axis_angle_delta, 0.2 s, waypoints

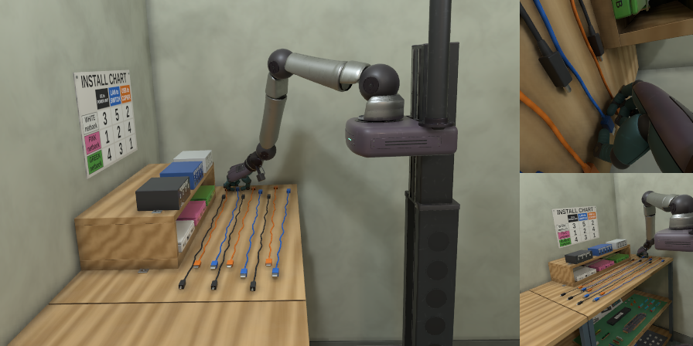R 537 -432 0, 7 -57 -82, 99 12 0, 11, tips 17 28 106, 18 65 107, 6 43 74, -10 40 66, -22 39 60. Base. Camera 341 1432 496, 5 -97 -22, -100 -4 -5

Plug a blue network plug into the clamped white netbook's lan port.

position: -0.1 0.0 -0.2; rotation: 0.49 0.87 -0.06 0.2; gripper: 0.7; thumb: 0.0 0.5 0.0; index: 0.0 -0.4 0.0; middle: 0.0 0.0 0.1; ring: 0.0 0.0 0.0; little: 0.0 0.0 0.0
base: 0.0 0.0 0.0
